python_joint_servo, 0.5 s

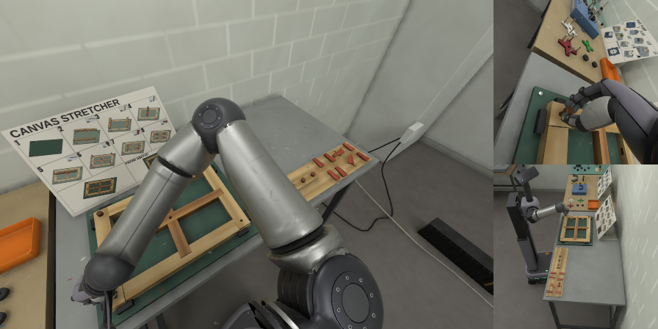R joints 115 13 58 120 -124 -38 78, 379 128 56, -1 0 -100, 65 76 -1, 9, tips 13 26 104, 20 48 106, 5 48 105, -8 36 48. Torso joints 774. Base. Head -43 48. Camera 108 -55 587, 49 -46 -74, -68 -73 0
arm.servo_j([2.001, 0.235, 1.008, 2.099, -2.161, -0.668, 1.366])
arm.gripper.move(0.009)
arm.move_thumb(0.013, 0.026, 0.104)
arm.move_index(0.020, 0.048, 0.106)
arm.move_middle(0.005, 0.048, 0.105)
arm.move_ring(-0.008, 0.036, 0.048)
torso.move(0.774)
base.move(0.000, 0.000, 0.000)
head.move(-0.754, 0.839)

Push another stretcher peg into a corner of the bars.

arm.servo_j([2.007, 0.198, 0.995, 2.062, -2.090, -0.658, 1.323])
arm.gripper.move(0.000)
arm.move_thumb(0.013, 0.033, 0.102)
arm.move_index(0.020, 0.044, 0.105)
arm.move_middle(0.005, 0.044, 0.103)
